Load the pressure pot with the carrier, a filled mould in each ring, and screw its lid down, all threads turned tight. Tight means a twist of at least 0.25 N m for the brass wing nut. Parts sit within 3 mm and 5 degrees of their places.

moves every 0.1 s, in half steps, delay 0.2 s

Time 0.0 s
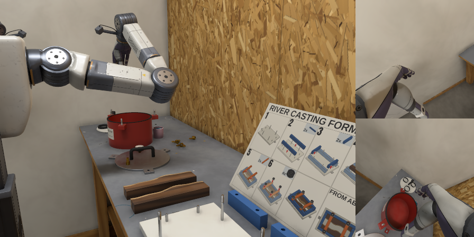C514 R435523570500600500459500591096t515488623i521606624m504606625r487607622l472604602e484530502 L302524589500600500541500409096t515512623i521394624m504394625r487393622l472396602e260505509

hold
B500500498
B500500494
B500500487
B500500480
B500500473
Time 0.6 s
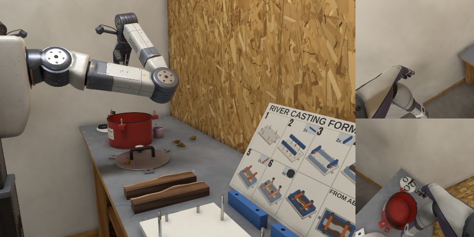C514 R436523569500600500460500592096t515488623i521606624m504606625r487607622l472604602e485530501 L304524590500600500540500408096t515512623i521394624m504394625r487393622l472396602e260505510

B500500468
B500500462
B500500456
B500500450
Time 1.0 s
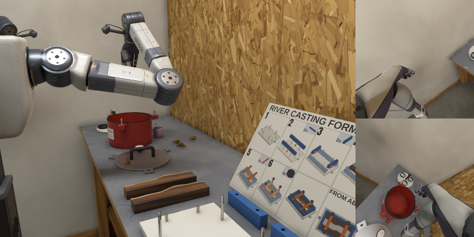C514 R446523562500600500468500595096t515488623i521606624m504606625r487607622l472604602e489530492 L316524594500600500532500405096t515512623i521394624m504394625r487393622l472396602e265505517

B500500444
B500500438
B500500434
B500500430
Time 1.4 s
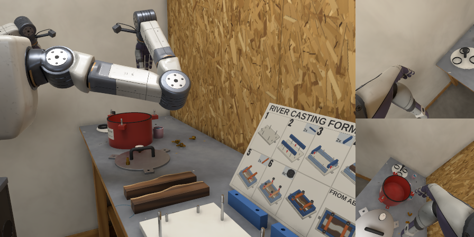C514 R463523548500600500483500599096t515488623i521606624m504606625r487607622l472604602e495530473 L340524599500600500517500402096t515512623i521394624m504394625r487393622l472396602e277505530

B500500427
B500500423
B500500419
B500500417
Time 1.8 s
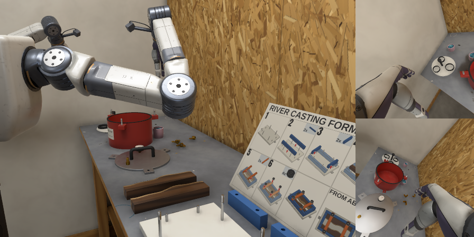C514 R483523524500600500504500600096t515488623i521606624m504606625r487607622l472604602e498530445 L373524600500600500496500400096t515512623i521394624m504394625r487393622l472396602e296505545

B500500417
B500500413
B500500413
B500500413
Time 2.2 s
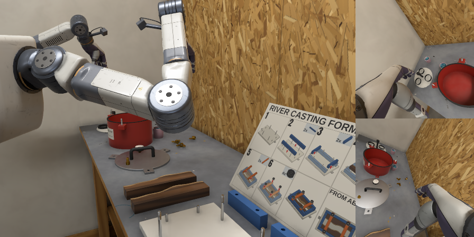C514 R499523491500600500528500596096t515488623i521606624m504606625r487607622l472604602e495531412 L411524592500600500472500404096t515512623i521394624m504394625r487393622l472396602e323505557

B500500412
B500500412
B500500414
B500500414
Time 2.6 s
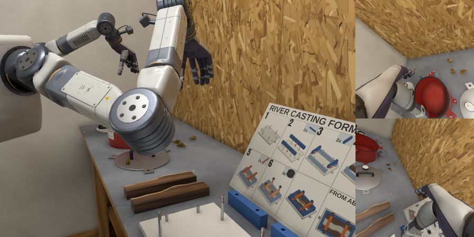C514 R507523454500600500552500586096t515488623i521606624m504606625r487607622l472604602e482531378 L447524574500600500449500414096t515512623i521394624m504394625r487393622l472396602e354505563

B500500416
B500500419
B500500423
B500500426
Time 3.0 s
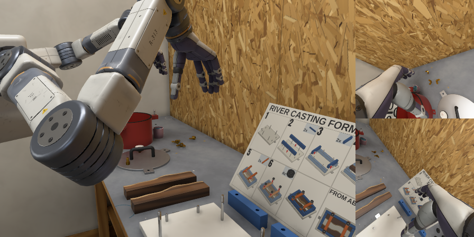C514 R506523417500600500571500570096t515488623i521606624m504606625r487607622l472604602e463531350 L477524548500600500429500429096t515512623i521394624m504394625r487393622l472396602e384505560

B500500431
B500500435
B500500440
B500500444
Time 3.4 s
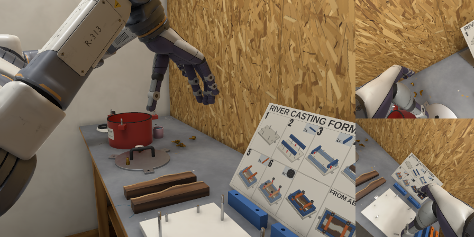C514 R497523387500600500584500554096t515488623i521606624m504606625r487607622l472604602e440531330 L497524521500600500416500446096t515512623i521394624m504394625r487393622l472396602e409505552

B500500450
B500500456
B500500461
B500500468
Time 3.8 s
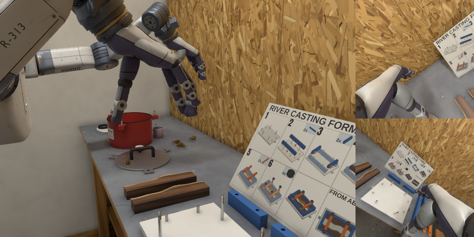C514 R486523366500600500592500540096t515488623i521606624m504606625r487607622l472604602e420530318 L508524498500600500408500460096t515512623i521394624m504394625r487393622l472396602e426505543

B500500474
B500500481
B500500487
B500500494
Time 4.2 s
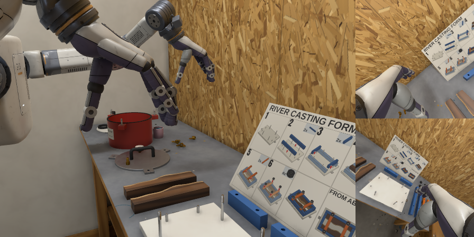C514 R479523355500600500595500531096t515488623i521606624m504606625r487607622l472604602e408530313 L512524484500600500405500469096t515512623i521394624m504394625r487393622l472396602e436505536

hold
hold
hold
hold
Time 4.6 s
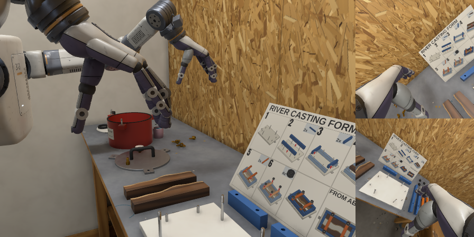C514 R477523353500600500596500530096t515488623i521606624m504606625r487607622l472604602e405530311 L513524482500600500405500470096t515512623i521394624m504394625r487393622l472396602e438505534

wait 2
Li501500500r500513502l500503502
Li502500500m501500500r500540494l502524507
Li502500500m502500500r502561468l506556494
Lr503551450l507561465
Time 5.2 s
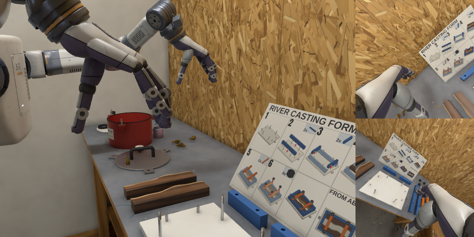C514 R478523353500600500596500530096t515488623i521606624m504606625r487607622l472604602e405530311 L513524482500600500405500470096t515512623i521394624m504394625r488396622l472396603e438505534

Lr502524453l504538454
Lr501505474l501510464
Ll500500488
Lt500498501i501503501m500502500l501499495
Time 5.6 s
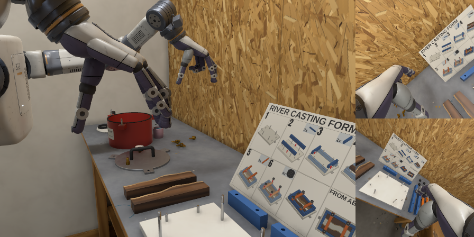C514 R478523353500600500596500530096t515488623i521606624m504606625r487607622l472604602e405530311 L513524482500600500405500470096t515512623i523394624m506394625r490460576l479462575e438505534

L496500511500502500500t500488501i501515501m500512500
L490500525500504500500
L478500554500506500500t500488501i500510500m500512500
L466500580500510500500t500492501i499501500m500504500r500499499l500500499
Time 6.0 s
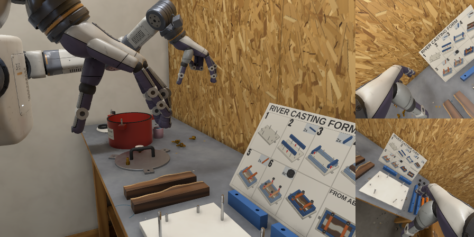C514 R478523353500600500596500530096t515488623i521606624m504606625r487607622l472604602e405530312 L513524482500600500404500471095t515508624i524400626m506397625r490460567l479461561e438506534

L458500602500512500500t500498500i500501500
L455500610500514500500t500492500i500504500m500504500
L455500610500514500500t500481499i500511500m500510499r500500497l500499498e431518591
L455500610498516501500t500501500i500499500m500501500r500500501l500500501e425512588
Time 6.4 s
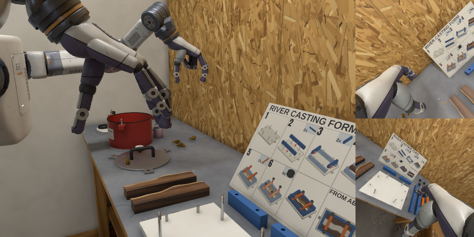C514 R478523353500600500596500530096t515488623i521606624m504606625r487607622l472604602e405530311 L507524496500600500403500476073t515496625i524409626m506408625r490460566l479461559e431509547

L453500611500516503500r500500501l500500501
L452500613501514502500
L455500613500514500500
L455500610500514500500
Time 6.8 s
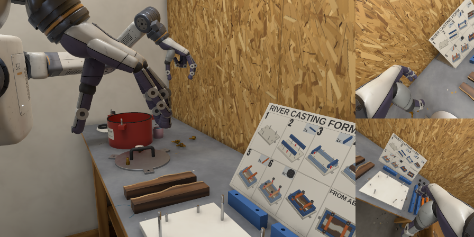C514 R478523353500600500596500530096t515488623i521606624m504606625r487607622l472604602e405530312 L498524518500600500401500486065t515492625i524412626m506411625r490460566l478461560e417512564

L455500610500514500500
L453500611500516500500
L453500611500516500500
L455500613500514500500e427500531
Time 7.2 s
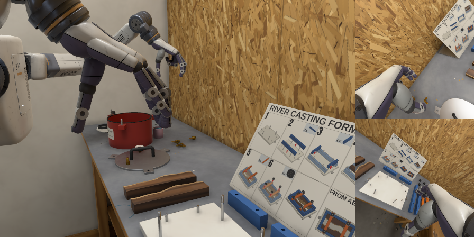C514 R478523353500600500596500530096t515488623i521606624m504606625r487607622l472604602e405530312 L489524539500600500400500496072t515496625i524410626m506410625r490459566l478461560e402515575

L455500613500514500500e428494527
L455500613498514501500
L453500611500514500500
L453500611500514500500
